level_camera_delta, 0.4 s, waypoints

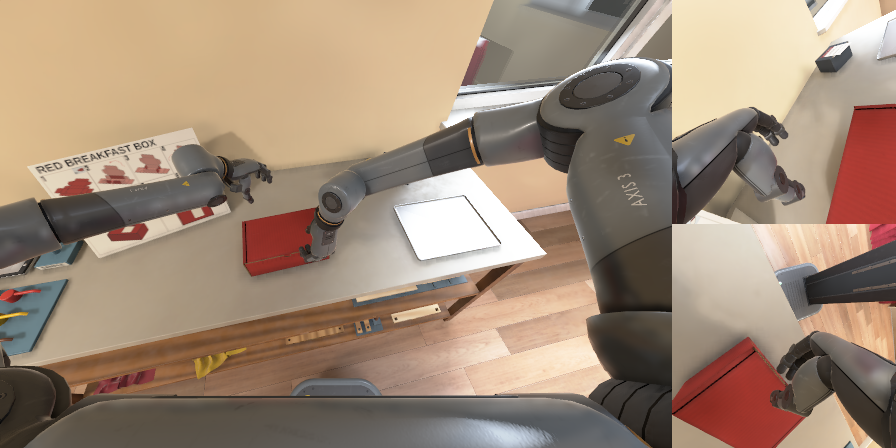R -68 528 364, -56 65 52, 15 70 -70, 25, tips 17 26 123, 25 68 124, 6 68 124, -15 69 121. L -238 502 532, 6 99 14, -42 15 -90, 70, tips 17 -4 123, 27 -90 125, 6 -90 125, -16 -90 121. Base. Head 0 52. Camera 670, 0 79 62, 100 0 0

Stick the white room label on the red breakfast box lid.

R500501503500500500501t500500500i500500500m500500500r500501500 L500501503499500500501t500500500i500500500m500500500r500500500 B518500500
